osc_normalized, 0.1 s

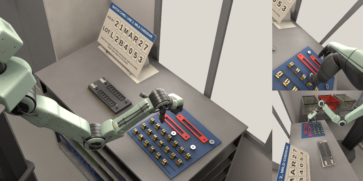R 524 -439 926, 0 1 -100, 96 -28 0, 56, tips 20 4 149, 20 107 150, 8 52 90, -13 48 80. Camera -517 -743 2249, 62 28 -73, 42 -91 0

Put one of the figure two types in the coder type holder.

[-0.045, 0.015, -0.088, -0.001, 0.004, -0.093, 0.27, 0.000, 0.022, 0.000, 0.000, -0.022, -0.001, 0.000, 0.000, 0.000, 0.000, 0.000, 0.000]
